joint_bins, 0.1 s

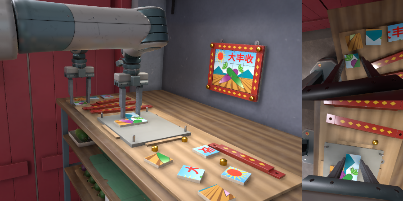R joints 93 -6 -103 74 -83 78 -16, 595 156 39, 0 0 -100, 100 8 0, 57. L joints 109 77 -122 120 87 -76 136, 461 461 28, 0 0 -100, 100 8 0, 68. Torso joints 633. Base. Camera 190 -777 350, 46 86 -24, 89 -46 4

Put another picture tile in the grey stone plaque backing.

128 128 128 128 128 128 128 94 128 128 128 128 128 128 128 135 128 128 128 128
